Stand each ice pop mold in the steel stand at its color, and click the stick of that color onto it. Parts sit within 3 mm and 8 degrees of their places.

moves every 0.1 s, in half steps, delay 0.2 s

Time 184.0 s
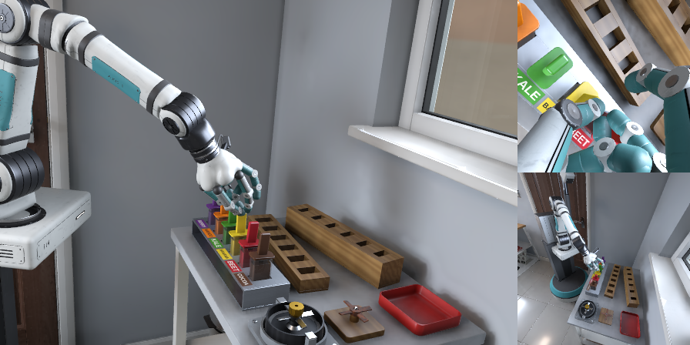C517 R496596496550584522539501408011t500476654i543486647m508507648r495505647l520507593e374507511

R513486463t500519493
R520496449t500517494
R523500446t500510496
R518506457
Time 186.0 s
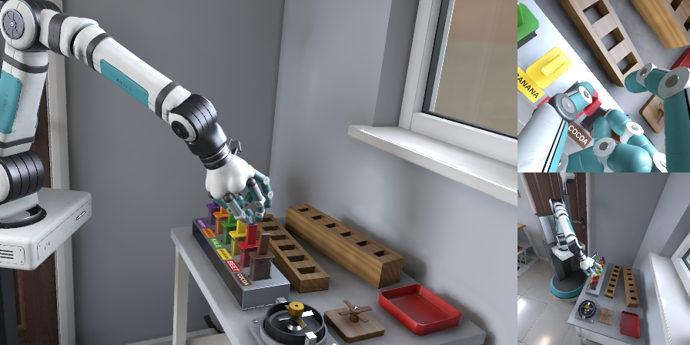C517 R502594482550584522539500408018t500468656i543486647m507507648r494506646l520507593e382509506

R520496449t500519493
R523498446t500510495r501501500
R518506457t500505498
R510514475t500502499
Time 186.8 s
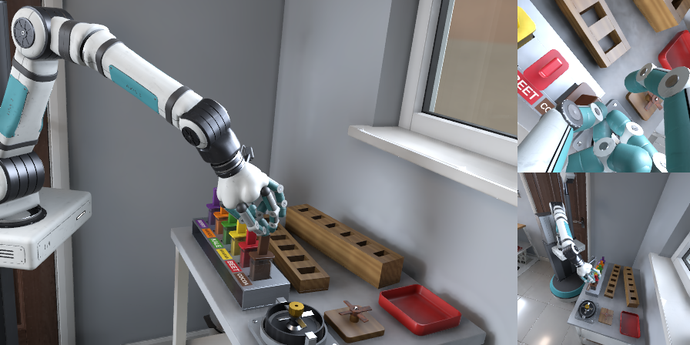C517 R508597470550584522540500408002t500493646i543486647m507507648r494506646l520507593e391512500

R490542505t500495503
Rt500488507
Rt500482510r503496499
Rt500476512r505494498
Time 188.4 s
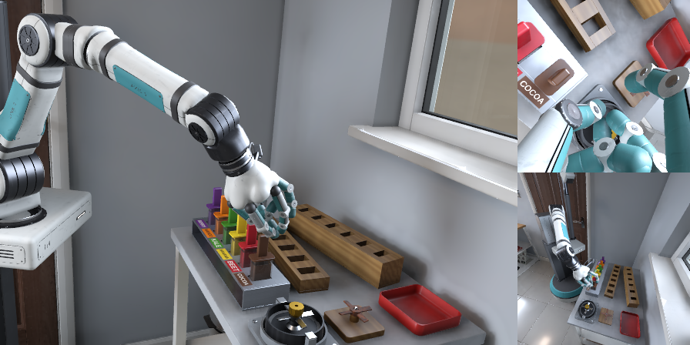C517 R513591458550584522540501408003t500491647i543486647m507507648r494506647l520507593e396515494

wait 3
R498498502
hold
R498498502
hold
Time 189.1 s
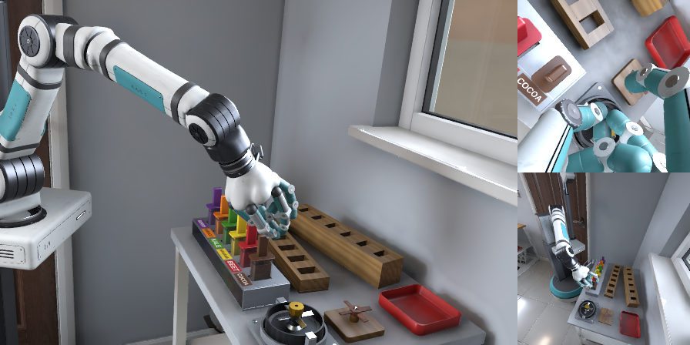C517 R513591458550584522539500408002t500492647i543486647m507507648r494506647l520507593e396515494

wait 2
R498476500t500490500i475509500m503508499r496508500l470490549
R496452500t500487500i478507500m505511499r494511500l465489550
R490430499t500485500i484505499m507513499r492513500l466489541
R480420496t500487500i499500498m508512500r492512500l467489518
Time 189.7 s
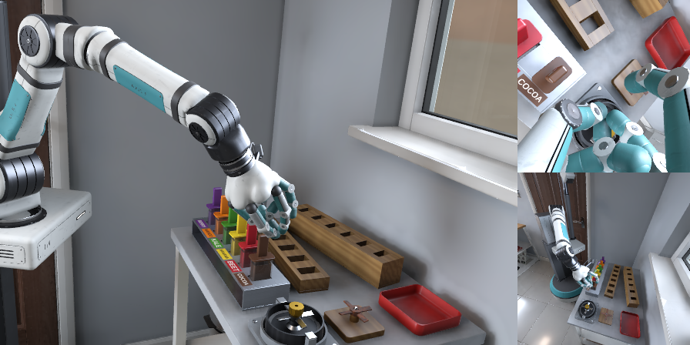C517 R513588458550584522539500408008t500488647i534489648m508509647r492509647l514504616e395515495

R460420493t500488500i507498499m508511500r492511500l477492508
R443430491t500488500i510497500m508510501r492511500l480493505
R437448491t500488500i511497500m508510500r492511500l485495502
R443464491t500488500i512496500m508510500r492510500l487496500
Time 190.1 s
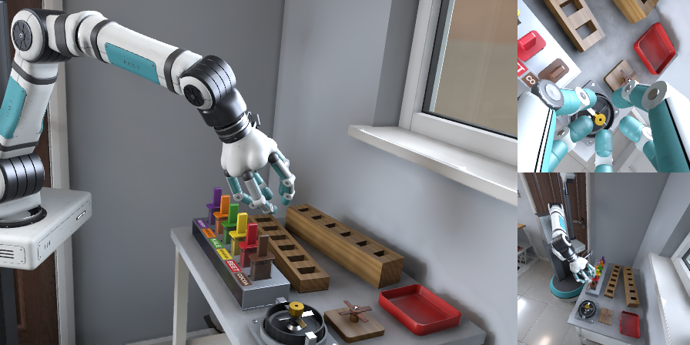C517 R507572457550584521539500408041t500471646i527491646m516523646r484523647l475492646e388511498

R464482493t500488500i512496500m507510500r493510500l488496500
R486494499t500489500i512496500m507510500r493510500l488496500
Rt500489500i512496500m507510500r493510500l488496500
Rt500489500i512496500m507510500r493510500l488496500
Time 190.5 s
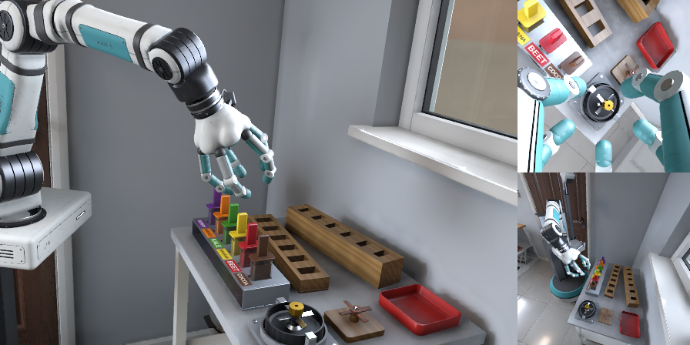C517 R498566456550584522539500408073t500455647i542486647m526536647r474536647l458486647e382509500

Rt500491500m506508500l491497500
hold
hold
hold
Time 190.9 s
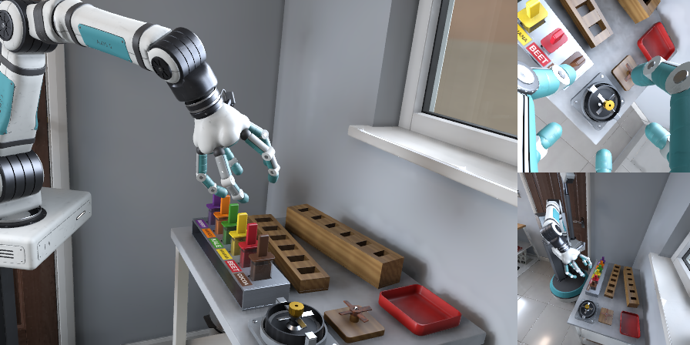C517 R498566456550584522539500408095t500444647i553483647m532545647r468544647l447483647e382509500

Rr499501500
hold
hold
hold
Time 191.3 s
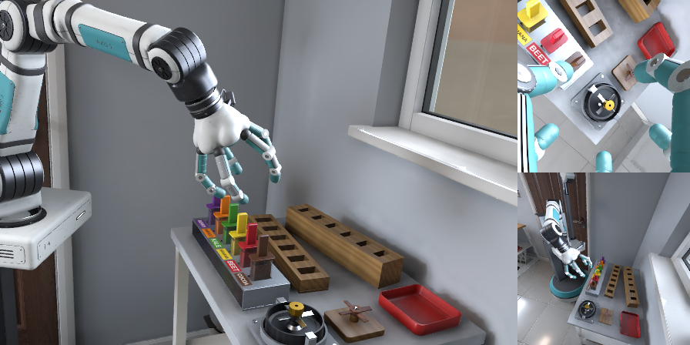C517 R498566456550584522539500408098t500443647i554482647m534546647r467546647l446482647e382509500

hold
hold
hold
hold
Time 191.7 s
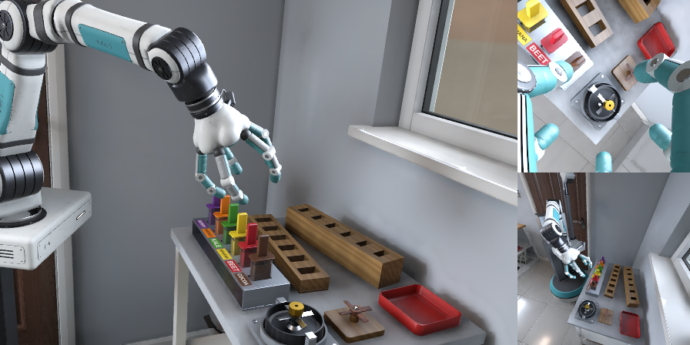C517 R498566456550584522539500408098t500443647i554482647m534546647r467546647l446482647e382509500

done
